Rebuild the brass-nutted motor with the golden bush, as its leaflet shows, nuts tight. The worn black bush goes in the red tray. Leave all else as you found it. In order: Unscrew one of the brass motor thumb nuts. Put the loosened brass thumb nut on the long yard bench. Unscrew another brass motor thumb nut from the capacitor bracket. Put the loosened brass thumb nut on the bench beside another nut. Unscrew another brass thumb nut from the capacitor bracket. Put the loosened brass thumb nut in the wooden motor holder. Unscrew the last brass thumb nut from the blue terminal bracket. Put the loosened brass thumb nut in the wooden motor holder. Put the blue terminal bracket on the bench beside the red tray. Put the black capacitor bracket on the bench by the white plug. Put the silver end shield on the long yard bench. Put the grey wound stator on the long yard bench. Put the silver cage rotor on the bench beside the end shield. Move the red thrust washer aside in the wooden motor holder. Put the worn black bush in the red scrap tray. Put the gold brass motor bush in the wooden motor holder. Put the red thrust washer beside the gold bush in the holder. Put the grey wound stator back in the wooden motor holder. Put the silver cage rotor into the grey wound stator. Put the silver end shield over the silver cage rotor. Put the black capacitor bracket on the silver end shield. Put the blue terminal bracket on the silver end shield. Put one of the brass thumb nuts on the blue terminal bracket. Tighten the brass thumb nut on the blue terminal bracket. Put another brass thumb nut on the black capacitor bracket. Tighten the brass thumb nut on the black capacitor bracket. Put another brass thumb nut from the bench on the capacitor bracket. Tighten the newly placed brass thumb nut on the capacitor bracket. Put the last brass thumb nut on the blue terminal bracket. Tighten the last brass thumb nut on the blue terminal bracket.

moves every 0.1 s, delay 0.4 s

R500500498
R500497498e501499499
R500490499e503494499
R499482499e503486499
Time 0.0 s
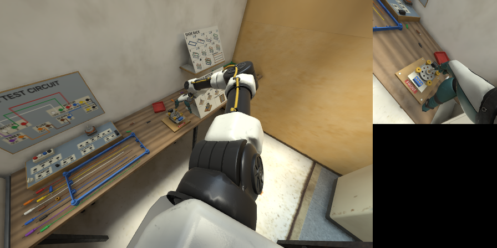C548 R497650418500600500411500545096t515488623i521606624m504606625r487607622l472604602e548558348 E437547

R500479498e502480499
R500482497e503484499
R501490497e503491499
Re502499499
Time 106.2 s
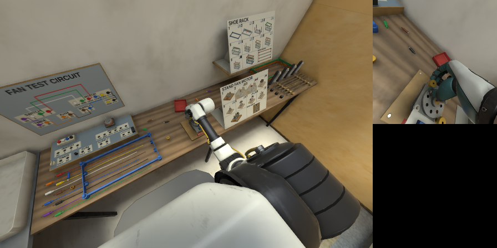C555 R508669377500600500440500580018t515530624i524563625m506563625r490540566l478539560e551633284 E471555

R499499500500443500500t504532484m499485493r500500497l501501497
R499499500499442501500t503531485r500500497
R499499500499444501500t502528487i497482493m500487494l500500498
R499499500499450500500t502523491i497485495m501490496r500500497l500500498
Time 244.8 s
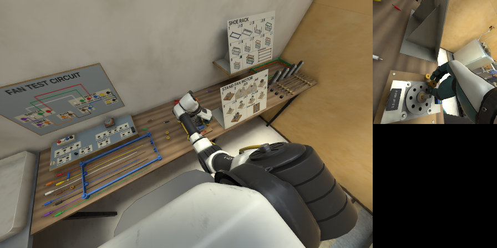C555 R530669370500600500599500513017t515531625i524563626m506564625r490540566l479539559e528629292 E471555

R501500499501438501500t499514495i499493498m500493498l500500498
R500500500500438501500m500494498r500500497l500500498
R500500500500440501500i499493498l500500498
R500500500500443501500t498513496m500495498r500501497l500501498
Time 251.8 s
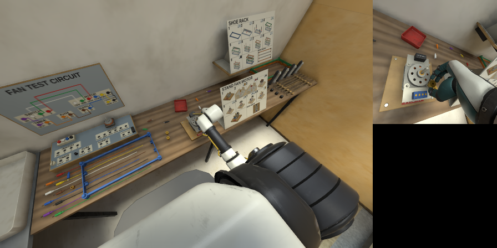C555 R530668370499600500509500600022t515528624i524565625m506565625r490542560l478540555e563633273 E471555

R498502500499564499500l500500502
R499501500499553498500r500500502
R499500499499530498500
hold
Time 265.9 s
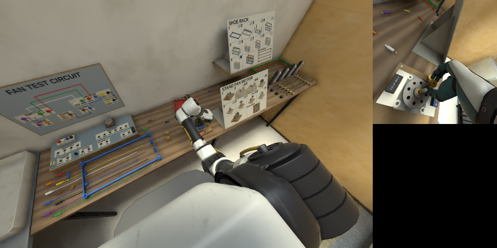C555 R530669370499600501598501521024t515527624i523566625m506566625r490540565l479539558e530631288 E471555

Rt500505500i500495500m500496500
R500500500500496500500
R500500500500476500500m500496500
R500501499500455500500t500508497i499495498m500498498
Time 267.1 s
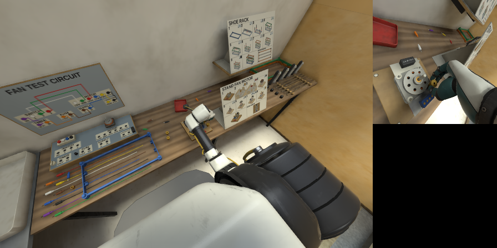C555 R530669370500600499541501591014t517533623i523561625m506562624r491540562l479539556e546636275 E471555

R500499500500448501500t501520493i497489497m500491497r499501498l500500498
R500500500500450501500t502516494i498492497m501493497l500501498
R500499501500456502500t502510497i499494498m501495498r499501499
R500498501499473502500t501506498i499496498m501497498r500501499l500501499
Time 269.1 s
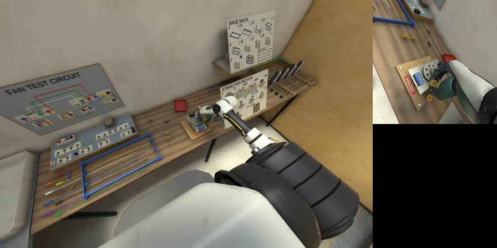C555 R530668370500600500413500549014t515533624i524561625m506563625r490543556l478541551e585617288 E471555

R500497519500516500500t500507498i499496499m500497499
R500501521500518499500r500500499
R499504521500518499500t500508498l500500499
R499505520501518500500t501509497i499495498m500496498
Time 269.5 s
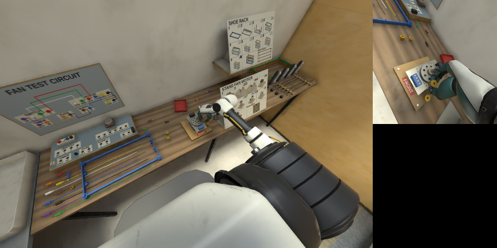C555 R530665373500600499416500554015t516532624i524561625m506563625r490543557l478541552e584617289 E471555

R500508521501518500500t501510497m500495498r500501499
R500513521501518499500t501511497
R500522517500515499500t502513496i499493498m500494498
R499529511500511500500t502515495i499492498m500493497
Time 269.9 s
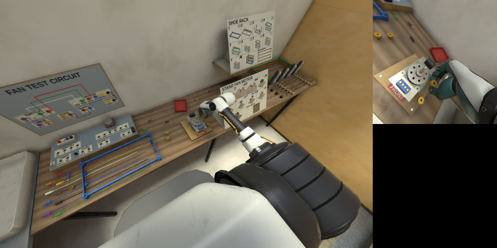C555 R531666381500600499432500574014t515533624i524561625m506563625r490542557l478541551e576621290 E471555

R499529506501506500500
R499523502t501513496i498493498
R499515500t501512496m500494498
R500511499t501508498i498495499m500496499
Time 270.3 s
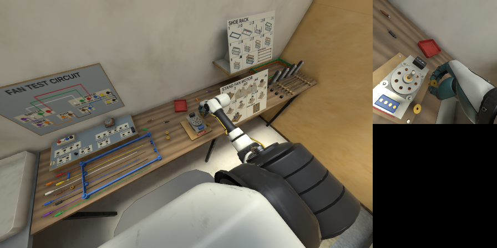C555 R531672388500600499448501585013t515534624i524561625m506563624r490543556l478541551e569624292 E471555

R500507499t501506498i499496499m500497499
Rt501505499
Rt501504499i499497499m500498499
hold
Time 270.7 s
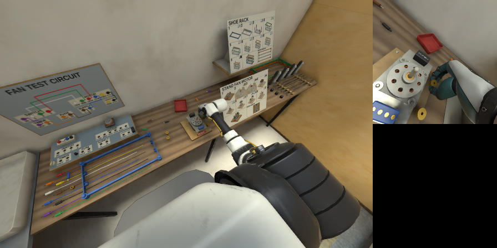C555 R531680389500600500451500587013t515534624i524561625m506563624r490543556l478541551e563626291 E471555

Rr500499501
Rt500503499i500498499
Rt500501500i500499500m500499500r500501500
Rt500498500i500501500m500502500r500501499
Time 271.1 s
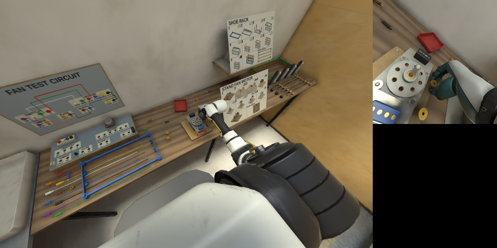C555 R531681389500600500450500587014t516533624i523561625m506563624r490543556l478541551e563627291 E471555

Rt500496500i500504500m500504500
Rt500493500i500508500m500507500r500499501l500500501
Rr500498504l500500503
Ri500504500m500502501r500499504l500499503
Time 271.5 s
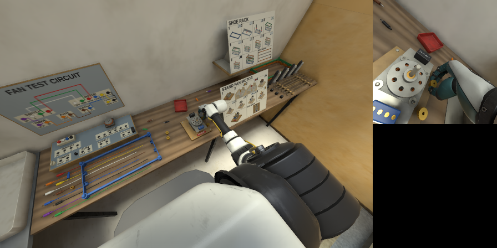C555 R531681389500600500450500587016t515532624i524562626m506563625r490543557l478541551e563627291 E471555

Rr500499504l501498505
R499499499r500500504l501499503
R499495499l500500503
R499491499l500500502
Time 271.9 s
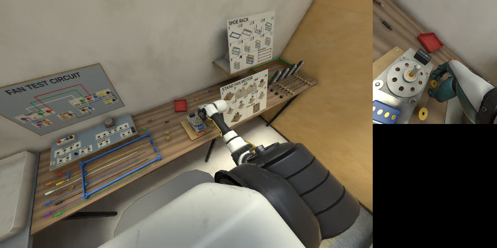C555 R531681389500600500450500587029t515525624i524569626m506570625r490542559l478541553e563627291 E471555

R500489500r499500502
R500489500l501500501
Rl501500501
R499498499r500499501
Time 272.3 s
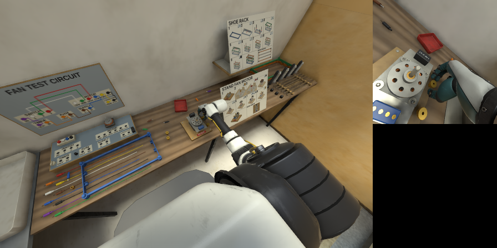C555 R531680389500600500450500587030t515525624i524569625m506569625r490542563l478540557e563627291 E471555

hold
Rl500499501
Rr500499501
hold
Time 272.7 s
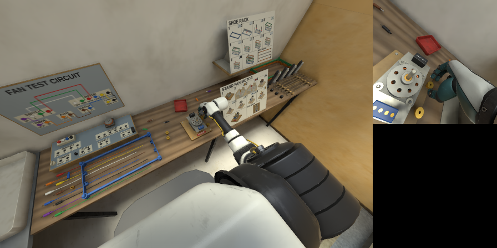C555 R531676389500600500450500587030t515525624i524569625m506569625r490541565l479540559e565626291 E471555

hold
R499494500t500501500i500499500m500499500
R499486499t501514497i499493499m500493498r500500498l501501499
R499473498t500504500i500496500m500497500r501500500l501500500
R499464493499500499500t501517495i499491498m500491497r500500499l500500499
R496464480t499496501i500501500m500501500r500500501l500500501
R493472463m500502501
R491483452i501504501
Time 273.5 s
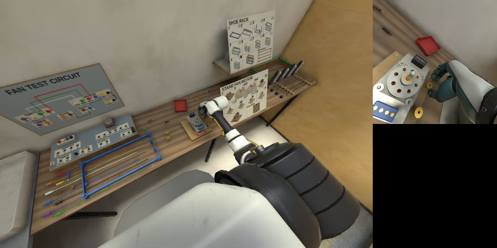C555 R531674389500600500450500587025t516528624i523567625m506567625r490540566l479539560e566626291 E471555

R491493447t500496501
R492508452
R493522461
R495528477
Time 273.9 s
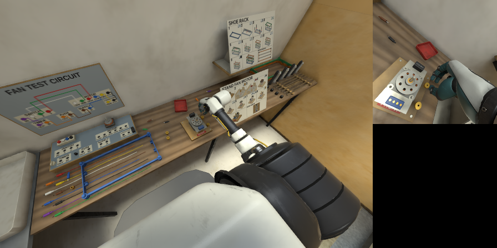C555 R530661382501600500451501587017t515532623i523564625m506564624r490540566l479539560e573624288 E471555

R497527490
R499521498500500500500
R499515500
R499508500
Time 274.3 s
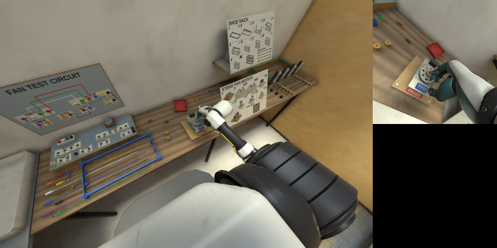C555 R527662363501600500451501587022t515528624i524565625m506565625r490540566l479539560e579626274 E471555

hold
R499502500
hold
hold
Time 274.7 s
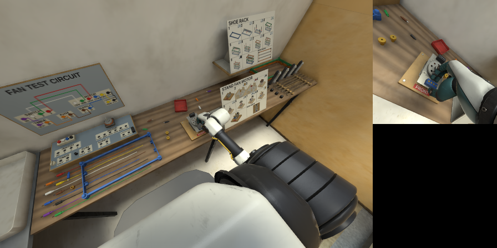C555 R526671361500600499451501587022t515528624i524565625m506565625r490540566l479539560e576629269 E471555

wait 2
Rt500505500i500496500m500496500
hold
Rt500505500i500496500m500495500
Rt500499500i500495500m501500500
Rt500504499i499498500m500498499l500500499
Rt501513496i499495498m500495497r500500497l500500497
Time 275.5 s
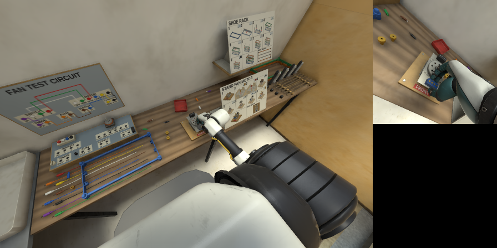C555 R526671361500600500451500587020t515529624i524564625m506564625r490540566l479539560e575629269 E471555

Rt502521493i498492497m499491496l501500497
Rt502521492i499491496m499491496r500500497
R499498499i498490497m499490496r500500497l501501497
R499494499
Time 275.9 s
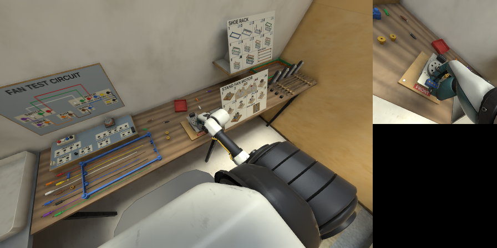C555 R526671361500600500451501587014t515532624i524561626m506561625r490540566l479539560e575629269 E471555

R499488500r500500497
R499482500t503518494i499489496r500500497l500500498
R498472501
R496462503500501500500r500501497l500500498
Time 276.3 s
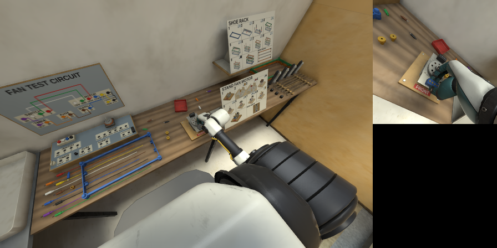C555 R526671361500600499451501587012t515534624i523561625m506561625r490540562l479540556e575629269 E471555

R488462510500503500500
R475472521500507500500
R463486529500509500500t502520493i498491497r500501499l500501499
R457496533500510500500
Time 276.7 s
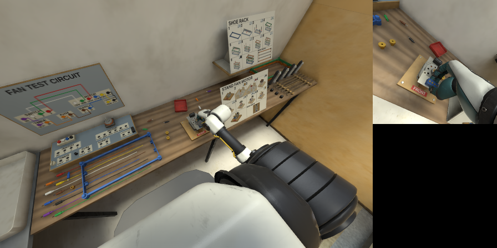C555 R526662361500600500451500587012t515534624i524560625m506560625r490540559l479540553e578627272 E471555

R456501534500511500500
R457503534500511499500i499490496r499501499l500501499
R457504533500511499500
R456504534501511499500
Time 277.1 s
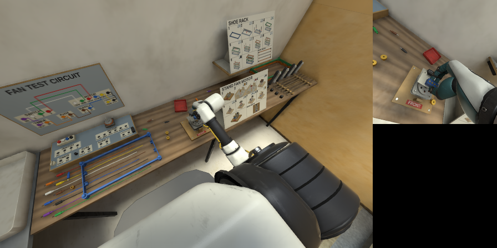C555 R516652370500600500459500591012t515534624i523560625m506560625r490541557l478541552e564631280 E471555

R460512531501510500500
R468526525501508500500
R480542515501505500500
R491551506
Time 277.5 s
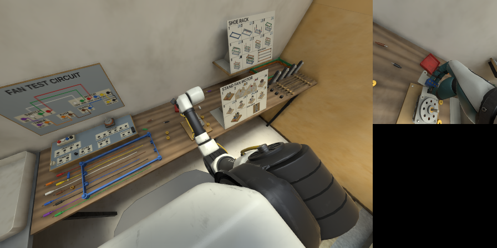C555 R499653383500600499474501596012t515534624i524560625m506560625r490542556l478542551e534631289 E471555

R498554501501501500500
R501552499
R501544498
R501532498
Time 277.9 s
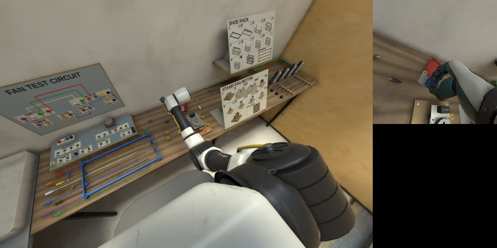C555 R488664392500600499483501598012t515534624i524560625m506560625r490542556l478542551e520626294 E471555

R501520499
R501513499
R500508499
R500505499
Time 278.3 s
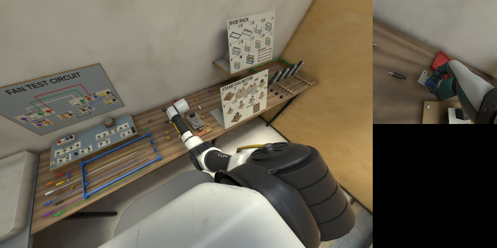C555 R487683392500600499483501599012t515534624i524560625m506560625r490542556l478542551e519626294 E471555

hold
hold
Rt501515495i499493498m500493497r500501500
Rt500505498i500498499m500498499
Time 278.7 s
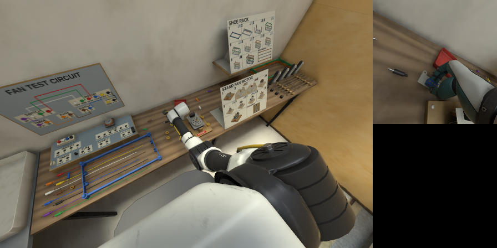C555 R488687392500600499483501599012t515534624i524560625m506560625r490542556l478542551e519626294 E471555

Rt500499500i500501500m500501500r500499500
Rt500497500i500503500m500503500r500499500
Rt500497500i500503500m500503500
hold
R499499499t500498500r500500502l500499501
R499495499m500501500r500500504l500498504
R499491499r500499503l501497504
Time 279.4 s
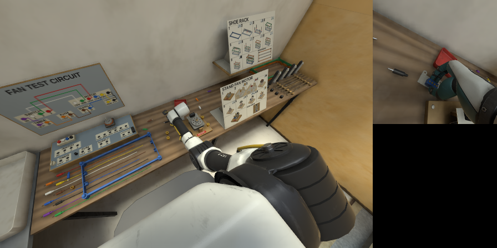C555 R488687392500600499483500599017t515531624i524563625m506563625r490542556l478542551e519626294 E471555

R500488499i500501500r500499506l501499505
R500488499
R500492500r500500504l501500503
Rr500500502l500500502
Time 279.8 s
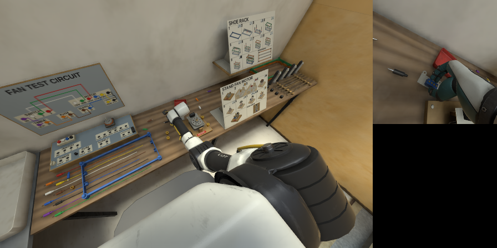C555 R488686392500600500483500599020t515529624i524564625m506564625r490541559l478540553e519626294 E471555

Rr500500502l500500502
hold
R499500499
hold
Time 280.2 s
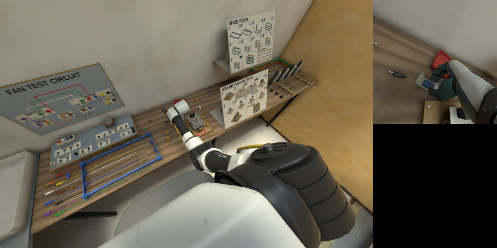C555 R488682392500600500483500599021t515529624i524565625m506565625r490540565l479539558e520626294 E471555

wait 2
R500496499t500498500i499501500m500502500
R501490499500499500500
R508480497500497499500
R516473495500493499500
R526469493500489500500
R534469491500486500500
